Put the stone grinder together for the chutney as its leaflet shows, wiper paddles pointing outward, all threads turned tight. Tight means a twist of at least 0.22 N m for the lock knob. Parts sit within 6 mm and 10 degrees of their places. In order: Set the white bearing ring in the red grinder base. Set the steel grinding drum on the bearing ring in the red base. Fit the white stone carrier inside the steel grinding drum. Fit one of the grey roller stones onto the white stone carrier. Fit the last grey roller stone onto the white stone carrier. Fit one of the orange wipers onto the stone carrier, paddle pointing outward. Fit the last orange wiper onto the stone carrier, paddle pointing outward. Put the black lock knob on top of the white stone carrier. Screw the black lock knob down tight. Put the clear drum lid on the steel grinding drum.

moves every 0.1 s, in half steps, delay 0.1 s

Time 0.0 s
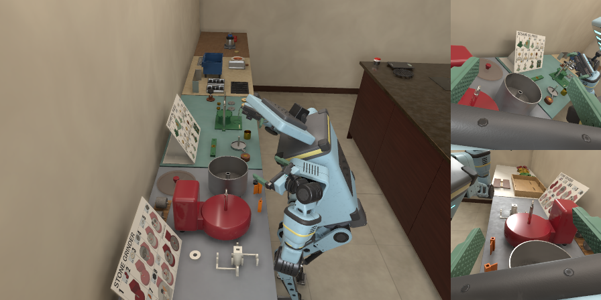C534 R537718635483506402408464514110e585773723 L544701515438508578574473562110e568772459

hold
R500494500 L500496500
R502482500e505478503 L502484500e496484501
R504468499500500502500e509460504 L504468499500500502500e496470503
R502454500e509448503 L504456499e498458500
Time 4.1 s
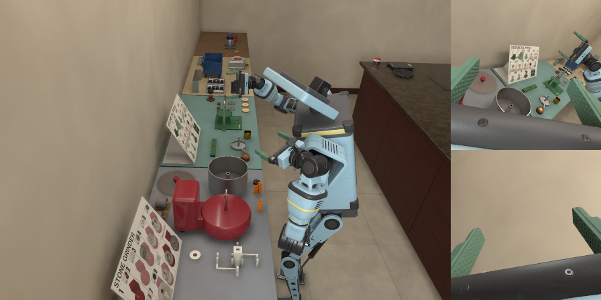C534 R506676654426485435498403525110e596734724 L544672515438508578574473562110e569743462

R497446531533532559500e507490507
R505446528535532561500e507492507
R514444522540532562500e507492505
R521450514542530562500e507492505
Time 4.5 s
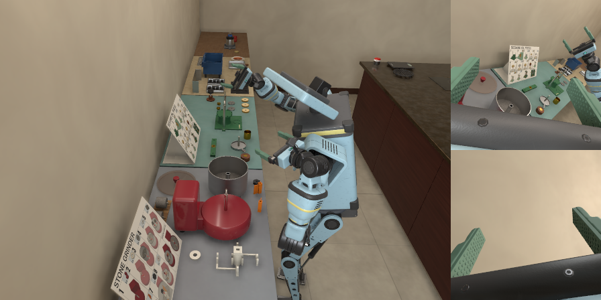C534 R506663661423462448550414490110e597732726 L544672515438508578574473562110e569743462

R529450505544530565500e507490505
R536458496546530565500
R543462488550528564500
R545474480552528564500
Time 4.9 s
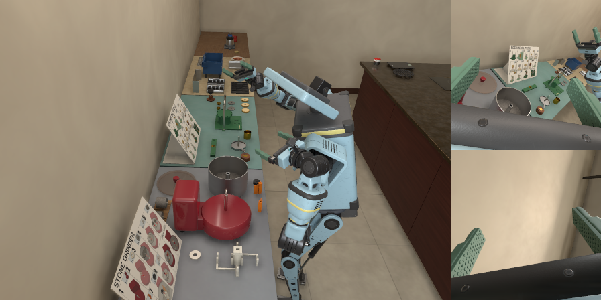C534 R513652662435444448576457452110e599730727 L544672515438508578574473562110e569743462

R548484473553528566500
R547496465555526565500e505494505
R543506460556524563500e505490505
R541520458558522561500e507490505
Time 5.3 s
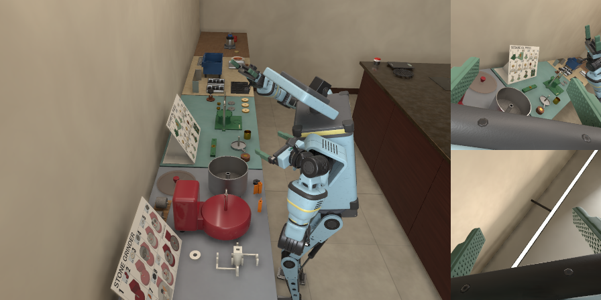C534 R522650656451440437572513432110e601727729 L544672515438508578574473562110e569743462

R539532458560520560500e509488506
R531546458561518558500e509490506
R525556461563518556500e509488504
R519564468563516554500e511488506
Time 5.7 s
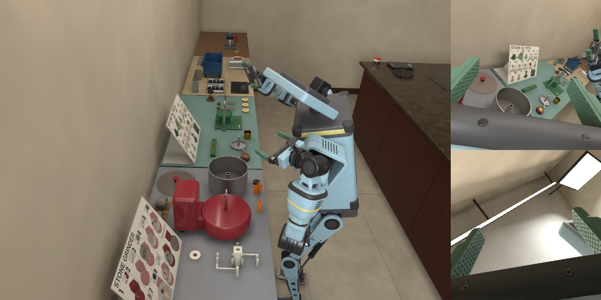C534 R531658646466456417535576446110e602725730 L544672515438508578574473562110e569743462

R510574476562514552500e509490506
R503578483562512548500e507490505
R496580491563512545500e509490504
R492580501562510542500e509488504
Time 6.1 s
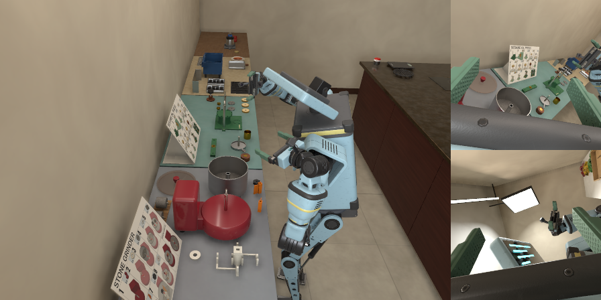C534 R533675641468487406496599488110e604723731 L544672515438508578574473562110e569743462

R488582510562510538500e509490504
R481580520559508536500e507492505
R479574528559508532500e507490505
R478570535556508528500e507490503
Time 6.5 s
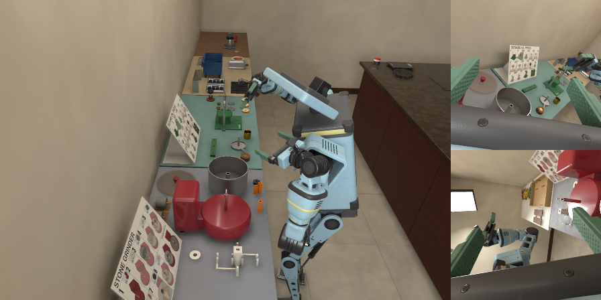C534 R530693644461520410468588534110e606721732 L544672515438508578574473562110e569743462

R479564540555506525500e509492503
R478560547553506521500e507492503
R479552551550506517500e507492503
R481546552548506516500e505494503
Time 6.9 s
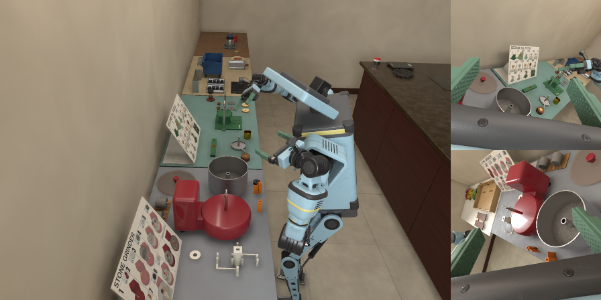C534 R525708654451546426456560567110e608719733 L544672515438508578574473562110e569743462

R481536552543506514500e507494503
R483536550539506511500e504496501
R487526549536506510500e504494501
R488524547534506508500
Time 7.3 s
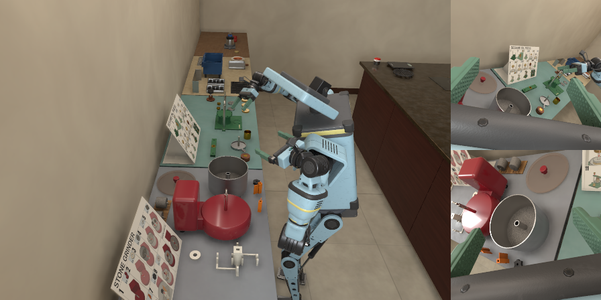C534 R521716665442561446454531583110e609718733 L544672515437508578574473562110e569743462

R489516543530504507500
R492512536525504506500
R494512532521504504500
R495510527517504503500
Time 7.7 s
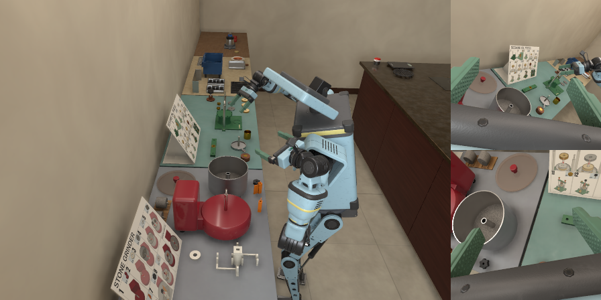C534 R519719674438568462456509589110e611717734 L544672515438508578574473562110e569743462

R496506523513504502500
R499502514510502500500
R499502508506500501500
hold
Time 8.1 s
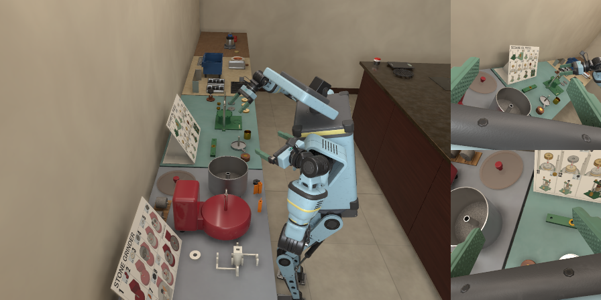C534 R518720678436571469457500590110e611716734 L544672515438508578574473562110e569743462

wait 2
B499501501
B497505503
B493511508
B488517512
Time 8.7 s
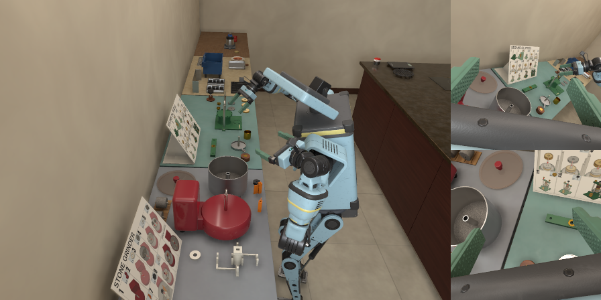C534 R518721678436570469457500590110e611716733 L544672514437508577573473562110e570743461

B484522516
B481527520
B479530522
B477532524
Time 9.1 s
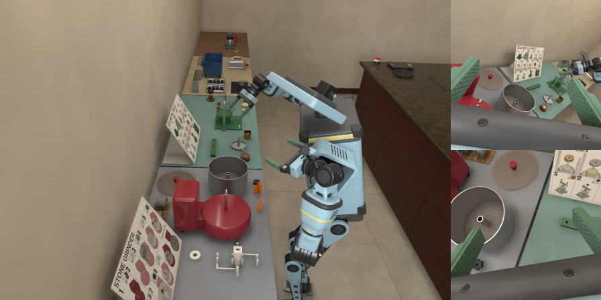C534 R518721662438570466452500588110e609716722 L553672499434508574570473566110e581743448

B476533525
B476533525
B477532523
R498500502 B479530521
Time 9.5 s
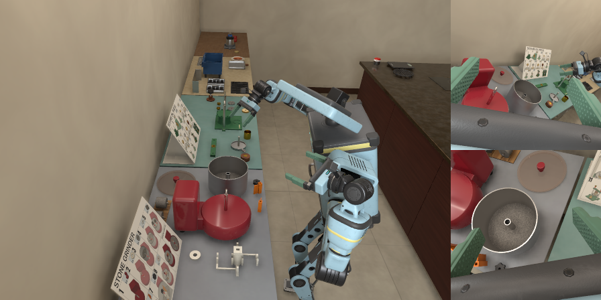C534 R521721637440571462446500584110e606716704 L567672477428508569565473571110e599743428

B482526519
B485521516
B489515512
B493510507
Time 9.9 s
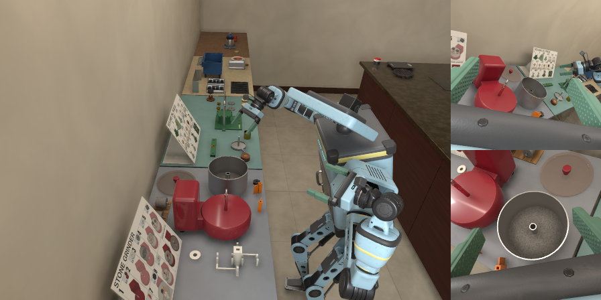C534 R524720617443571458441500581110e605716689 L580672461424507565561473575110e614743414

hold
hold
hold
hold
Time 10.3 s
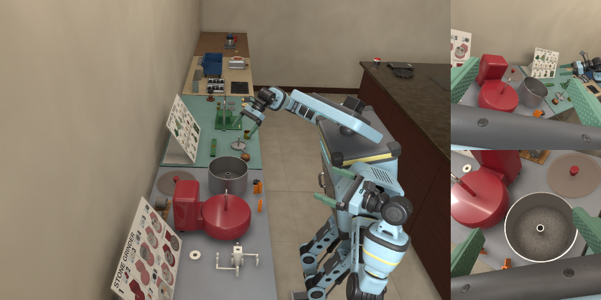C534 R524720613443571458440500580110e605716686 L582672457423508564560473575110e618743411

hold
hold
hold
hold
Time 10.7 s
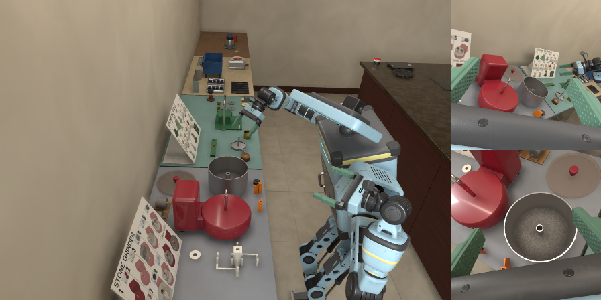C534 R524720613443570457440500580110e605716686 L582672458423508564560473575110e618743411

L482518499497498496500
L461540497493496495500
L442560496490494492500
L430572496488494488500
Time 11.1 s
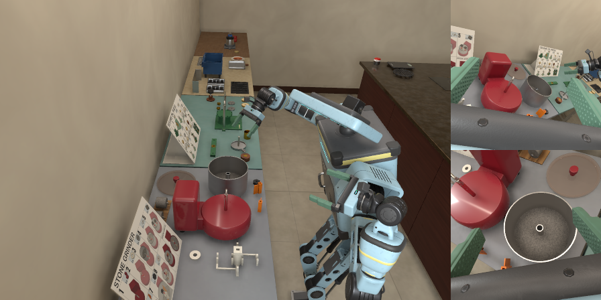C534 R524721614443570457440500580110e605716686 L578676458423511562558474577110e618746413

L422578496488494488500
L422582496488492488500
L422584496486490488500
L420582494486492488500
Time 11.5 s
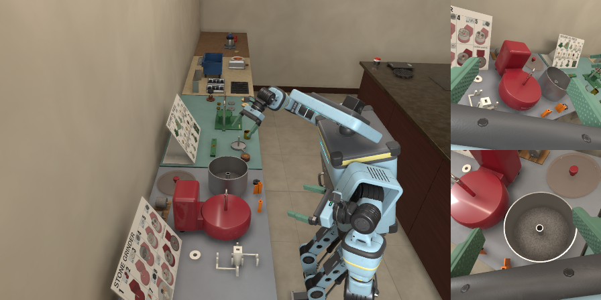C534 R524721614443571457440500580110e605716686 L562694457421523557552476582110e619756418

L420582494485492486500
L420584496485490486500
L421584500486490488500
L424584506486492488500
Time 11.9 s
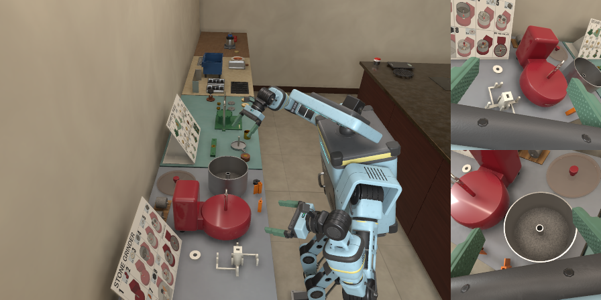C534 R524721613443571457440500580110e605716686 L544713456421537549545481587110e622760421

L425584510485492486500e489502504
L425584514487490486492
L426584519489490486500
L429584523489492486492
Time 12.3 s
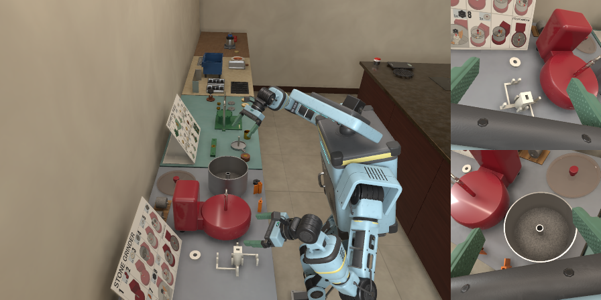C534 R524720613443570457440500580110e605716686 L528732459423550540539486591103e620760422

L432582529489492486500e455506518
L433582533489490486494e448512530
L433582536489490486500e446514536
L436580540489492486493e443514543
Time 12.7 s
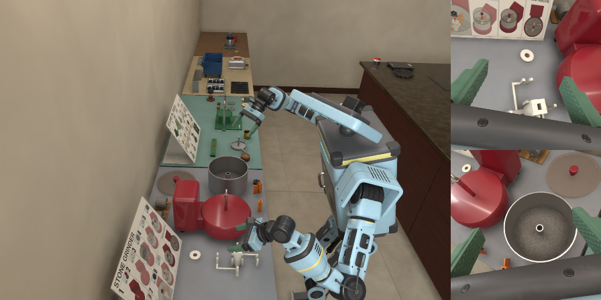C534 R524721613443571458440500580110e605716686 L513751465428562531532490594089e610762426

L436584542489492484500
L436580540491490485494
L436580540491490485500
L436580542489492486494
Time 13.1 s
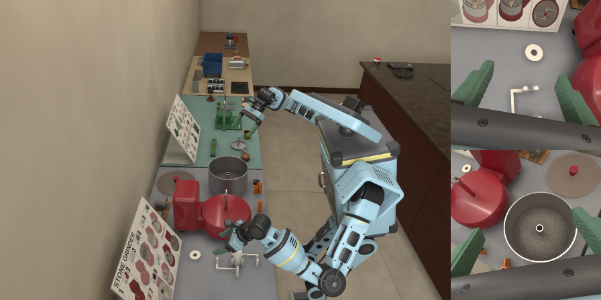C534 R524721614443571458440500580110e604716686 L499769475434572522525494597076e598765436

L440576539489492486500
L445572532492492487500
L451562523495494493500
L458554514
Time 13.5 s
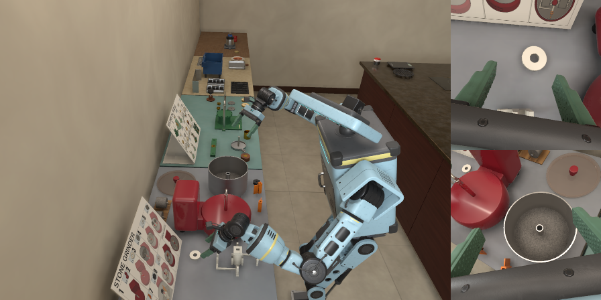C534 R524721614443571458440500580110e604716686 L486786484442580513520499598070e586765449

L465544508
L472534505500500500500
L484518501
L496506499
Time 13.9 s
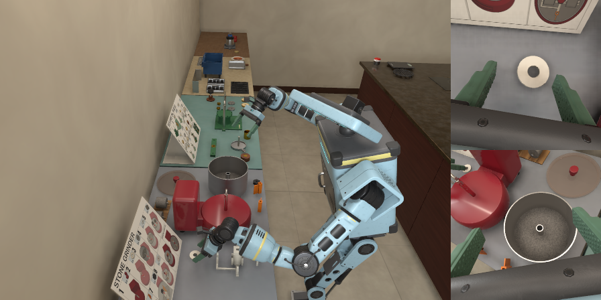C534 R524721613443571457440500580110e605716686 L479796486442581511519500598070e582765456

hold
hold
L496512513
L492522526500498500500
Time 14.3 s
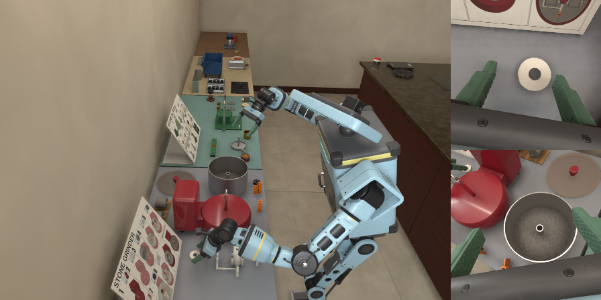C534 R524721613443570457440500580110e605716686 L478797486442581511519500598070e582765456

L490522522e490496512
L488516510e488490502
L490514502e494492501
L496512501
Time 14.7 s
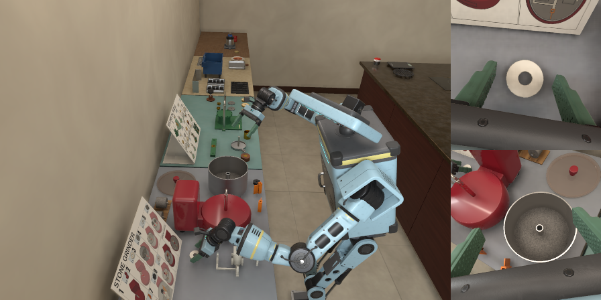C534 R524721614443570457440500580110e605716686 L476802490442581510518500598070e580764458

hold
L500502502
L500500502500500500460
L500500500500500500460
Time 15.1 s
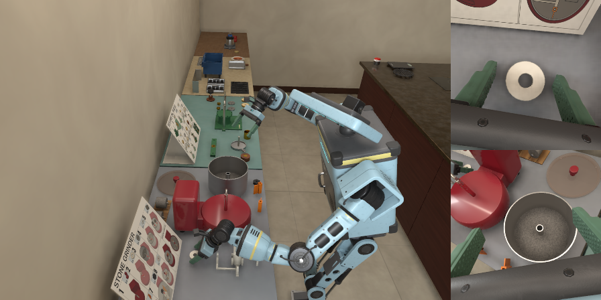C534 R524721614443571457440500580110e605716686 L475803490442581511518500598070e579764459

L500500500500500500460
L500500500500500500473
hold
hold
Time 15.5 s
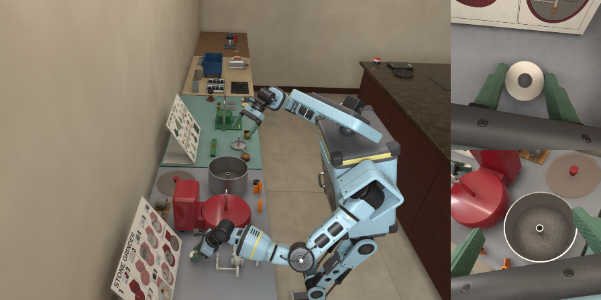C534 R524721614443571457440500580110e605716686 L475803491442581511518500598046e579764459

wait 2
L500478500
L500454502
L503438508500502500500
L509434519500504500500
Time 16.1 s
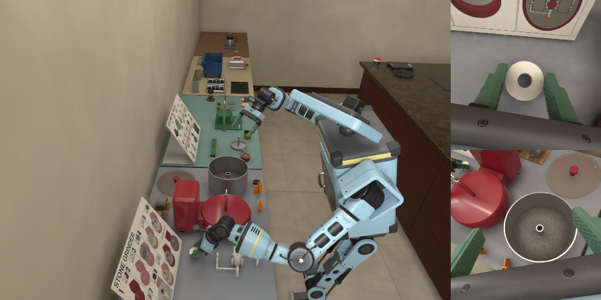C534 R524721613443570457440500580110e605716686 L475797491442581511519500598046e579763458

L514424532500506500500
L516418546500510500500
L519416551500510498500
L522416553500510498500
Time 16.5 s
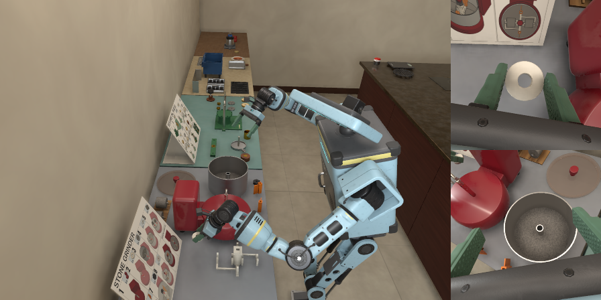C534 R524721613443570457440500580110e605716686 L479779499443581514524500597046e576759457

L524418555502510500500e477482520
L529422558502512500500
L531424561500512500500
L536426563500510500500e471462509
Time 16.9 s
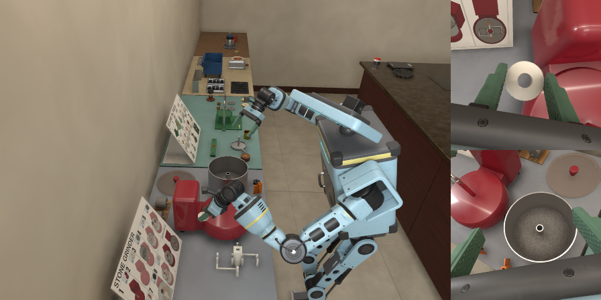C534 R524721613443571457440500580110e605716686 L485761511444581519532500595046e571755461

L540432564500510498500e471458507
L542434565500512498500e471454507
L545440569500514500500e470450505
L549448568500514500500e475456507
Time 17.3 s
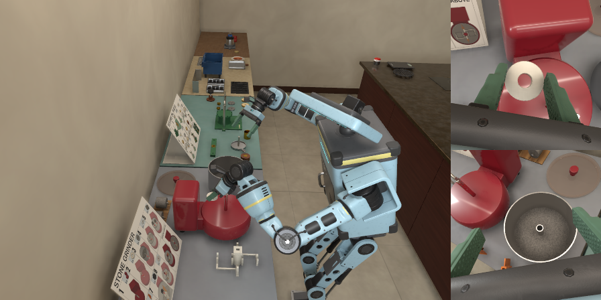C534 R524721613443571457440500580110e605716686 L494746526446581524540500592046e564746463

L553476557502512500500e488482512
L555502545502508500500e499498504
L544520529500506500500e504500489
L527524513500504500500e505504485
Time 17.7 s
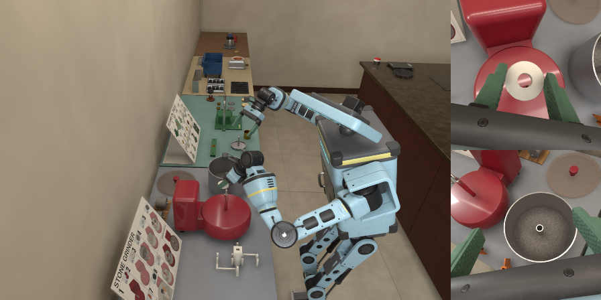C534 R524721614443570457440500580110e605716686 L505742538448580528547500588046e561741465

L513516504
L504506501500502498500
hold
hold
